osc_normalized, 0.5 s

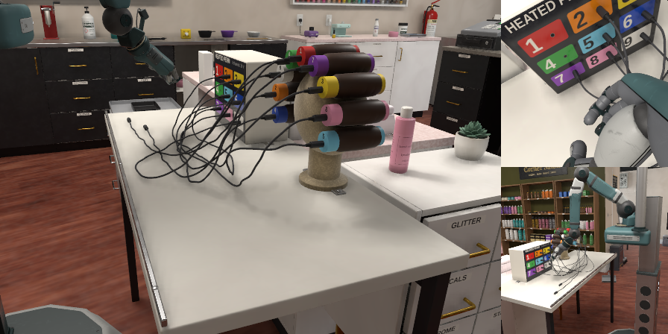R 480 264 162, 20 79 -58, 69 -53 -49, 14, tips 17 27 106, 17 67 108, 6 44 74. Camera 254 -1036 370, 34 87 -36, 93 -36 2

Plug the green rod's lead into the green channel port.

[-0.315, 0.187, -0.242, -0.164, -0.295, 0.455, 0.72, 0.000, 0.000, 0.000, 0.000, 0.000, 0.000, 0.000, 0.000, 0.000]
